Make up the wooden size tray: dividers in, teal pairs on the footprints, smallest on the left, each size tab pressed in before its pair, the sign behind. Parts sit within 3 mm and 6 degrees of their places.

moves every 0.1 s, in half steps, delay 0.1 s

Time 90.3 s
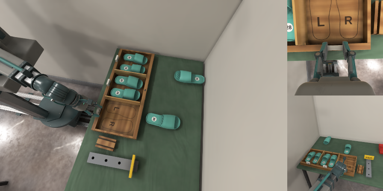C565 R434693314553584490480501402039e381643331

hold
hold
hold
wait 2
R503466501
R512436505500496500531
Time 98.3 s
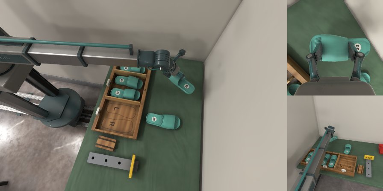C565 R545676362553583518559479422067e490630355

R385502422500616500500
R385502422498614501500
R383502421498614501500
R383502421498616501500
R380502420498616501500
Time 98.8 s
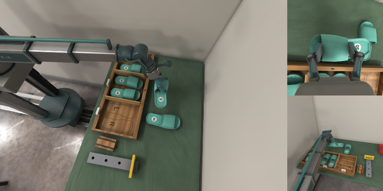C565 R522677347550583476487480403067e468631362

R381502422498616501500
R379502423498616501500
R379502423498618501500
R380502425497618504500
R379504428499616503500
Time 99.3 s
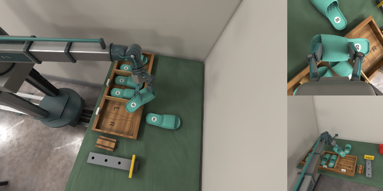C565 R495677330514583446417480448067e462631361

R383504430499612503500
R396502439499598503500
R416502451499580503500
R449500470500552504500
R474500484
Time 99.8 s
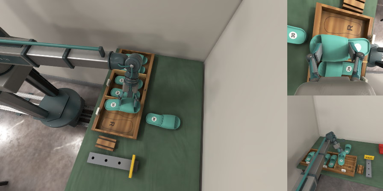C565 R474678317477583450403480512067e463632349

R491500496501512502500
hold
hold
hold
R501522502
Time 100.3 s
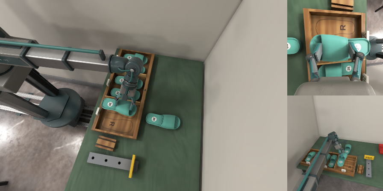C565 R472678316472583452404479520067e464632348

R500542504
R500562504
R502566504
R502560504
R501552502
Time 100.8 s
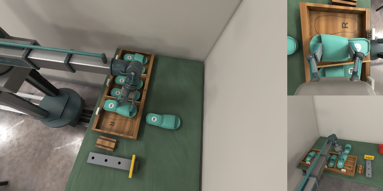C565 R472687317471583452404479520067e464641348

R501540502
R499528503
R499518503
hold
R500502500
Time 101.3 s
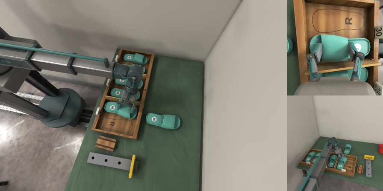C565 R472694317471583452404479520067e464646348

hold
hold
R500502500500498500511
hold
hold
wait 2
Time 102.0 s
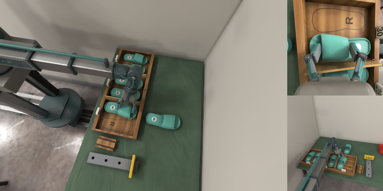C565 R472694317472583452404479520078e464646349

hold
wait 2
R500468500
R505438497500496500507
R528422490500472496500
R558430481499444494500
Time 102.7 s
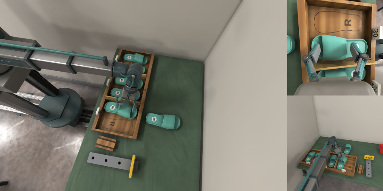C565 R473689317473583451404479518081e463643349

R583454473499418489500
R599474469498404488500
R605490468501398484500
R606498470503394485500
R606504470505394484500
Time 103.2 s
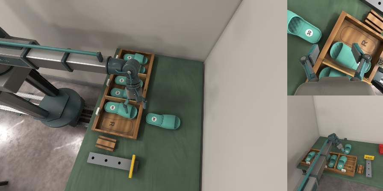C565 R490681312509584447408486463085e460634347

R606506470506394486500
R604506471508394485500
R602506470509398486500
R587504473510410488500
R570504479507428492500
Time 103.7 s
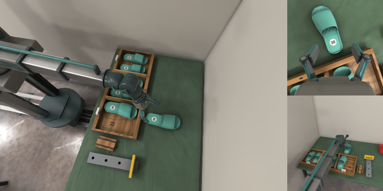C565 R510682306547584472455496411085e459635331

R545502488505454493500
R521500493503476496500
R508500498
hold
hold
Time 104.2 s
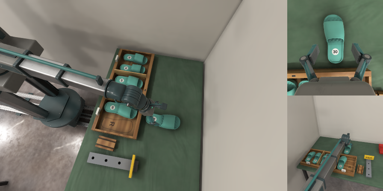C565 R517683304555583488480500402085e463636319

hold
R512524498
R527546495
R537562492
R538564491
R533558494
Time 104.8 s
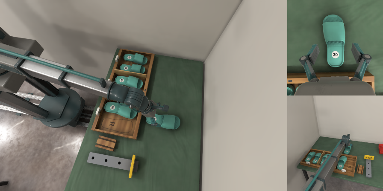C565 R521688303555583488480500402085e466641318

R529550494
R521536496
hold
hold
R500502500500500500460
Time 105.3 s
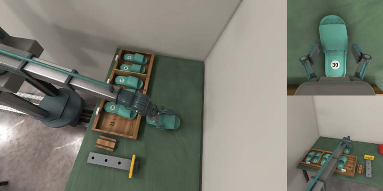C565 R526697302555583488480500402085e471649317

R500502500500500500460
R500500500500500500460
R500500500500500500460
R500500500500500500460
R500500500500500500490
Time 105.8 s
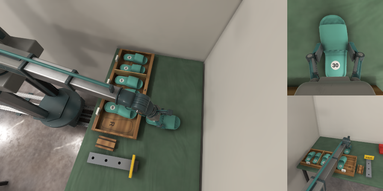C565 R526697302555583488480500402067e471649317

R500500500500500500490
R500500500500500500490
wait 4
R500466500
R497432499
R484400499
R462392497
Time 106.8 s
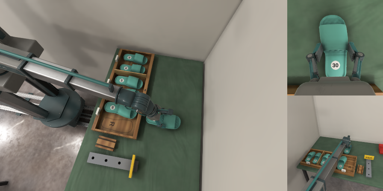C565 R526692302555583488480500402066e471642317

R427412495
R397440493
R376470490
R367490490
R362500490
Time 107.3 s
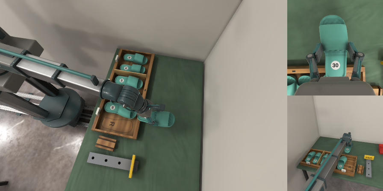C565 R512678301555583488480500402066e457632316

R359502490
R359504490
R362506490
R362506490
R367506490
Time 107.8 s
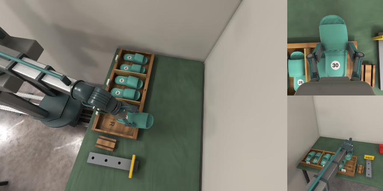C565 R481678299555583488480500402066e424632316

R383504491
R407504494
R441502495
R470502498
hold
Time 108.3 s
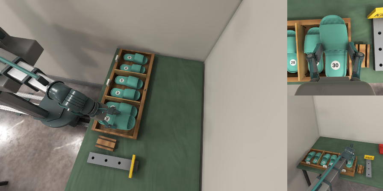C565 R462679297555583488480500402066e409633316

hold
hold
R500520500
R501542502
R501560502
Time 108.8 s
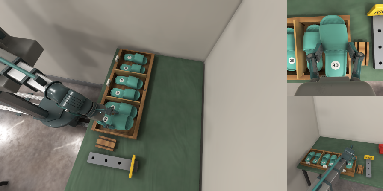C565 R461681297555583488480500402066e407635316

R500566500
R499560498
R497552495
R497540495
R497528495
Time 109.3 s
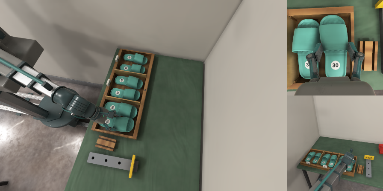C565 R461692297555583488480500402066e407643316

R498516496
hold
hold
hold
R500502500500500500510
R500502500500500500505
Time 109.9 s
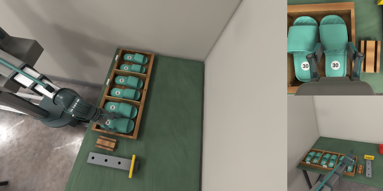C565 R460695296555583488480500402066e407646315

hold
hold
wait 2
R502466504
R505434504500502500463
R515408490500518500500
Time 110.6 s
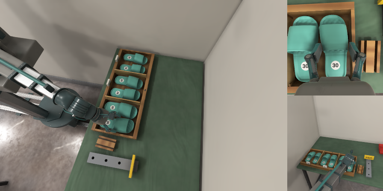C565 R460694296555583488480500402072e407646315

R526408468501540502500
R541436436501568502500
R553466412502590504500
R559490397501602502500
R563504391501608502500
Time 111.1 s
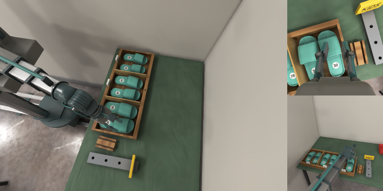C565 R467680287546584470445500416035e421633314

R562508389501610502500
R562512389501610502500
R562514389503610501500
R559514393503608501500
R551512408502594499500
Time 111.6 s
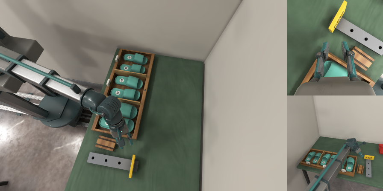C565 R478681267516585450405500468034e446633306

R541508427500576500500
R524504456500548500500
R513502477
hold
hold
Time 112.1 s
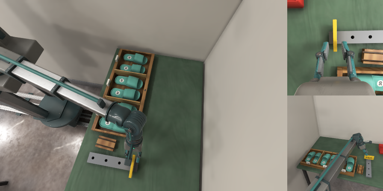C565 R486683253491586449401500517034e468635293

hold
R498516488500500500500
R495532473
R493544465
R494548467
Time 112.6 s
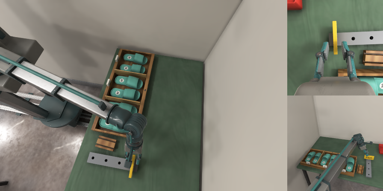C565 R485686251491586449402500518034e468636291

R494548471
R497544477
R496530484
R498516492
hold
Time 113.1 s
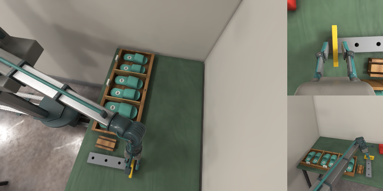C565 R484694246491586449402500518035e467644286

R500502500500500500466
R500500500
hold
hold
hold
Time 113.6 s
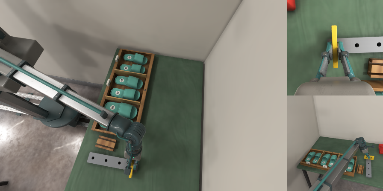C565 R484694246491586449402500518012e467645286

hold
hold
hold
R501462502
R501426506
R506398533
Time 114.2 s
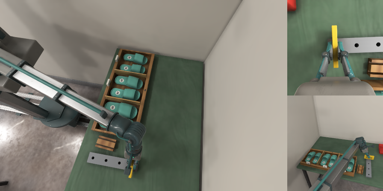C565 R484692246491586449402500518011e467644286

R510396567
R516422604
R519448628
R520476643500502500500
R523490648
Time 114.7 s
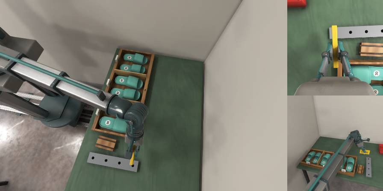C565 R487676262491586449402500518011e469629298

R523498653
R523502653
R523502653
R523502653
R525502652500502500500
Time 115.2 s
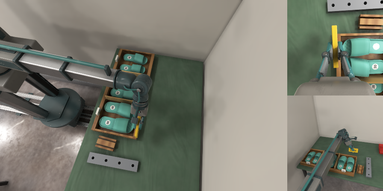C565 R492675292491586449402500518011e472628325

R525500652
R522500651
R522500651
R522502651
R524504650
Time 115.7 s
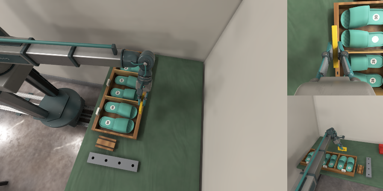C565 R496675323490585449402500519011e477628352

R522512642501502502500
R520524625
R514540592
R509550556
R503542528502500499500
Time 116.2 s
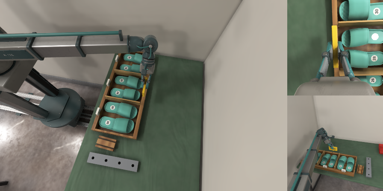C565 R500679348489585449402500520011e481631376

hold
hold
hold
hold
R500508500
R500516500502502499500
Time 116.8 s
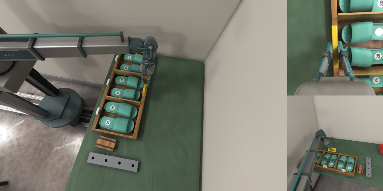C565 R501684350490586450402500520011e481635378

R500520500
R500518500
R500516500
R500514500
R500512500
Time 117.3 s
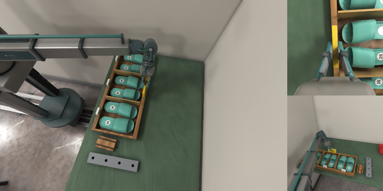C565 R501687350490586450402500521011e481638378

hold
hold
hold
R500508500
R499514498
R499520498
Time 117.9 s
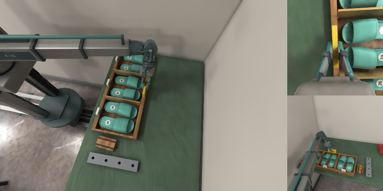C565 R501688350490586450402500521011e481639378

R500524496
hold
hold
R499514498
R500506500
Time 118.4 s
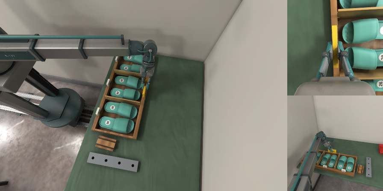C565 R501689350490586450402501520011e482640378

R500500500
R500498500
hold
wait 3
R500498500502500499515
hold
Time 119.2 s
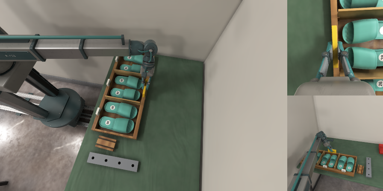C565 R501689350490586450402500520011e481640378

R500498500
hold
hold
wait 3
R500470500
R498438501500500500540
